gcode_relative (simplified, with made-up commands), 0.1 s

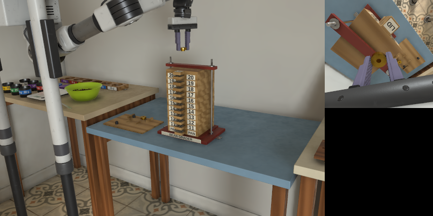R 637 -342 384, -1 0 -100, -82 58 1, 29. Base. Camera -507 -945 535, 81 50 -30, 52 -85 -4

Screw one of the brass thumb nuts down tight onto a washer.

G91 G1 X4.3 Y-21.8 Z5.5 A0.0 B0.0 C-0.3 S0.0
